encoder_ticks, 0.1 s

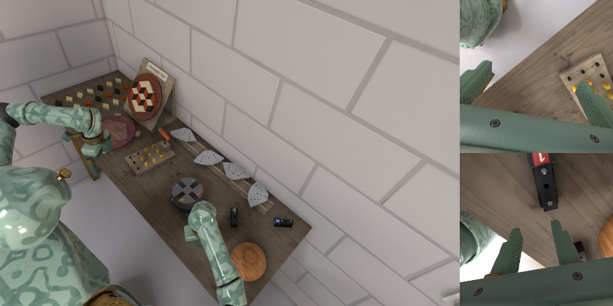R joints 62 44 -56 120 120 -137 -113, 433 -200 63, 0 0 -100, 75 -66 0, 38. L joints 108 63 -84 127 141 -121 47, 402 261 192, -1 1 -100, 86 51 0, 110. Torso joints 258. Base. Camera 142 -427 992, 57 33 -75, 59 -80 10
2756,2544,1413,3409,3411,494,763,38,3273,2760,1091,3491,3657,666,2585,110,258,0,0,2048

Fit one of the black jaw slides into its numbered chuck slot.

2808,2509,1395,3356,3438,480,769,38,3273,2760,1091,3491,3656,666,2584,110,258,0,0,2048
